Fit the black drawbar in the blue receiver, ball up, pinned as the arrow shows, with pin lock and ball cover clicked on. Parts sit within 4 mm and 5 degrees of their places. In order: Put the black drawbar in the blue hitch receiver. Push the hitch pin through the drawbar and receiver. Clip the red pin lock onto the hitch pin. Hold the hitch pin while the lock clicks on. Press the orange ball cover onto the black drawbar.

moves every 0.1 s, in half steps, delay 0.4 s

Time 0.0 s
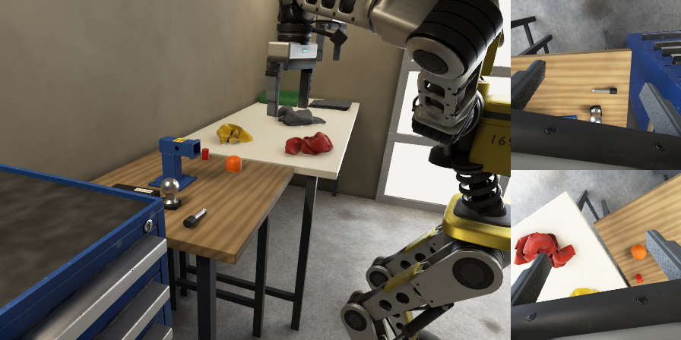C521 R554510511500600500441500419110e620474533 L518531420500600500441500419110e562493366

hold
B500500503
B500500510
B500500521
L501500498 B500500531
B500500541
R499500497 L501500498 B500500550
B500500558
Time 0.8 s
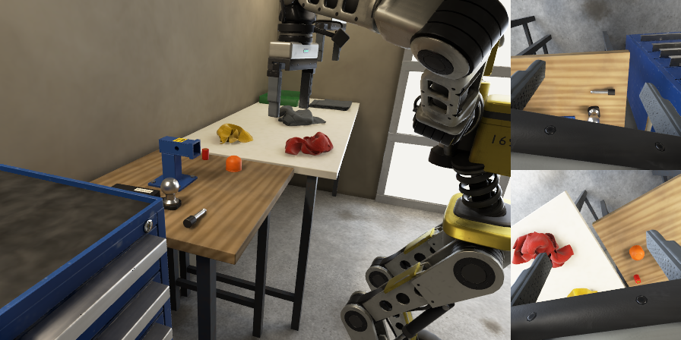C521 R552510508500600500444500417110e617474532 L519531416500600500444500417110e565493363

L501500498 B500500565
B500500571
B500500576
B500500579
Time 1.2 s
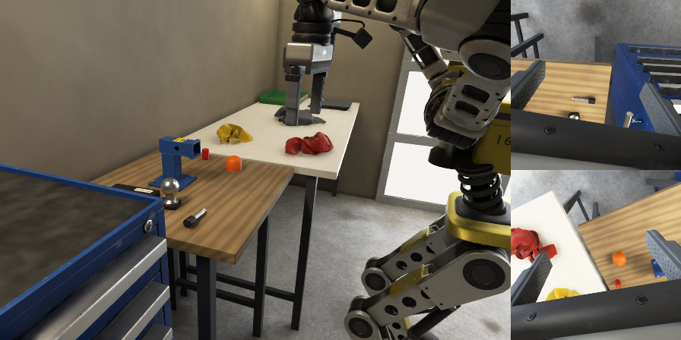C521 R546510495500600500456500410110e607474528 L526531399500600500456500410110e579493353

L501500498 B500500581
B500500581
B500500580
B500500578
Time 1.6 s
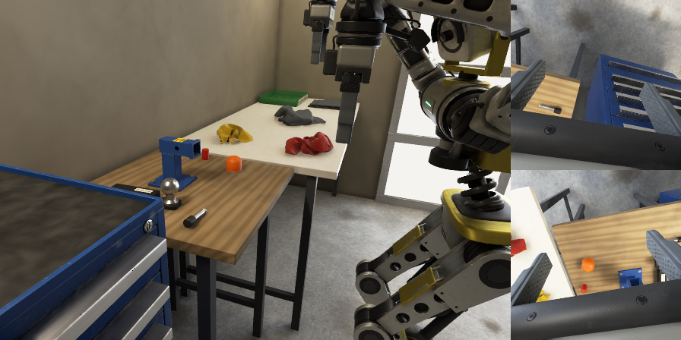C521 R540510473500600500477500403110e592474519 L542531376500600500477500403110e604493343

B500500575
B500500570
L499500502 B500500563
B500500556
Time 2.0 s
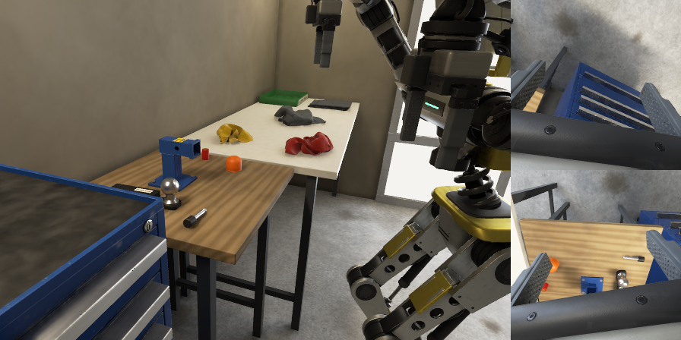C521 R539510449500600500501500400110e579474506 L565531355500600500501500400110e632494337

B500500547
B500500538
L498500499 B500500529
R499500502 L497500501 B500500519
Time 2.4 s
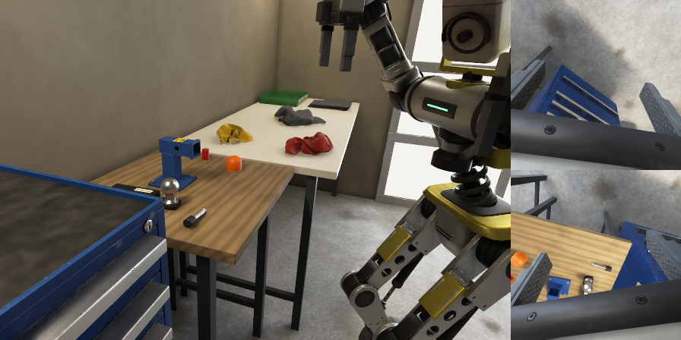C521 R542510430500600500520500402110e570474494 L586531342500600500520500402110e655494338

hold
B506500498
R499500502 B516500490
B529500483
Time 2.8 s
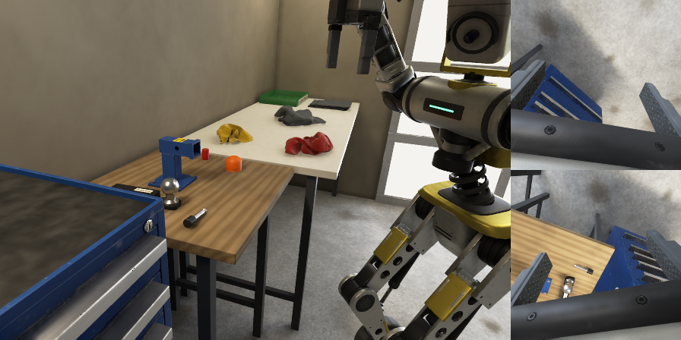C521 R545510421500600500529500404110e567474487 L596531338500600500529500404110e666493340

B540499476
R496502500 L496500500 B550498470
L496500500 B558498465
B563498462
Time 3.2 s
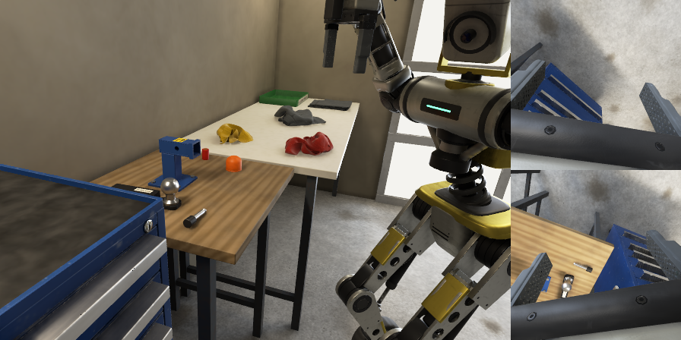C521 R539509422500600500527500404110e562474488 L588531337500600500527500404110e657493338

B565498461
B564498461
B562498463
B557498466
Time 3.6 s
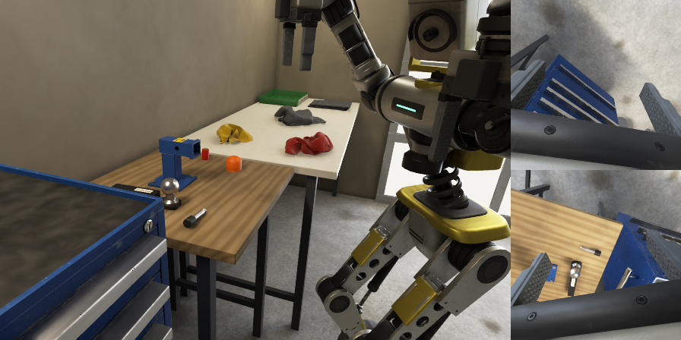C521 R512510427500600500517500401110e542474489 L552531337500600500517500401110e622493331

B549498470
B540499476
B529499483
B517500490
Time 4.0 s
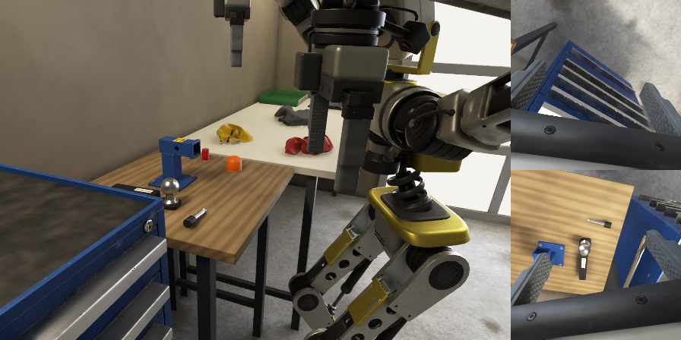C521 R483510434500600500506500400110e520474494 L513531341500600500506500400110e582493327

hold
hold
hold
L500500500
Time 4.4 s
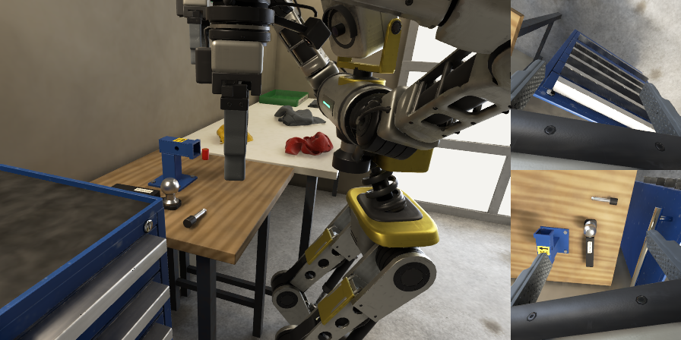C521 R469510440501600500500500400110e510474497 L494531345501600500501500400110e562493328

R498500499
hold
hold
hold
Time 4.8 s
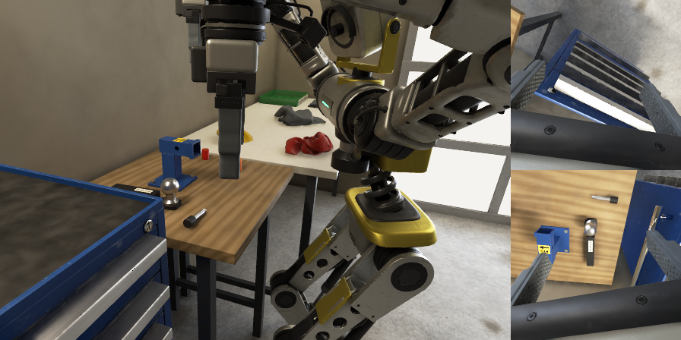C521 R470510440500600500500500400110e510474497 L495531345500600500501500400110e562493327

R490520504500502500460
R477544508500504500460
R464570513500508500460
R456586516500510500485e473524517
R451596519500510500500e470528515
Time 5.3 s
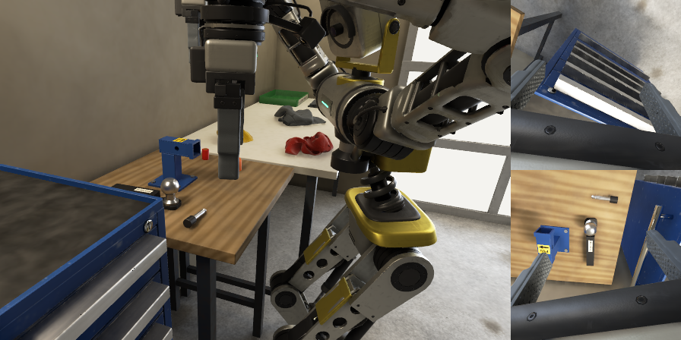C521 R470510440500600500500500400110e509474497 L494531345500600500500500400110e562493327

R449598518500510500500e467534512
R448600520500510500500e466540509
R448600520500510500500e467542506
R449598518499510502500
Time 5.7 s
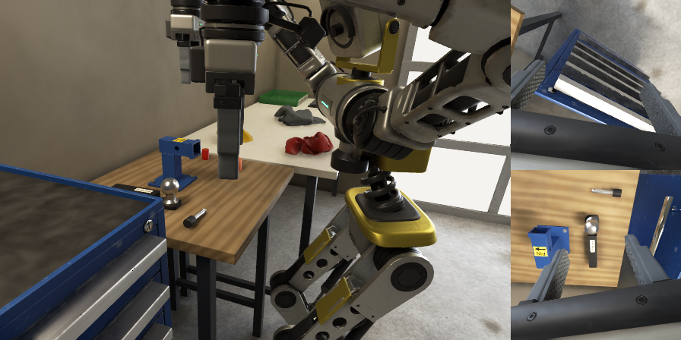C521 R462526443500600500494500400065e503479500 L494531345500600500500500400110e562493327

R449598518499510502500
R448598520500510500500
R448598520500510500500
R452594517499510502500
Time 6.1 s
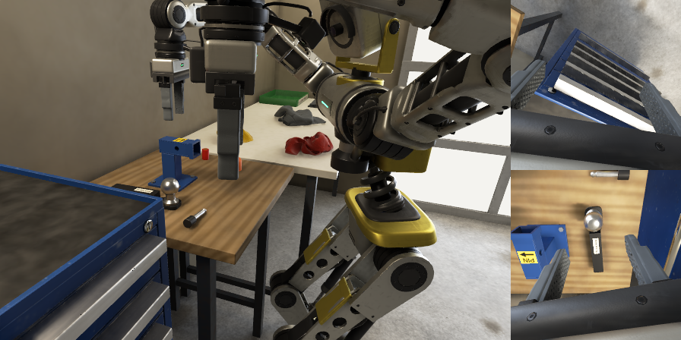C521 R451547447501600500487500401065e496488502 L494531345500600500500500400110e562493327

R456586516499510502500
R467566512500508500500
R477544508
R488520504
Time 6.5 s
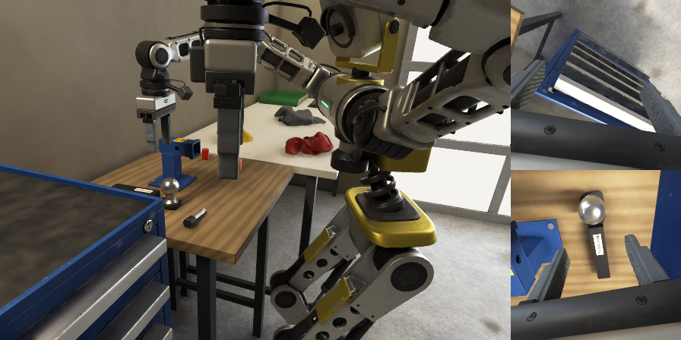C521 R440568451501600500479500402065e489502501 L494531345500600500500500400110e562493327

hold
hold
hold
hold
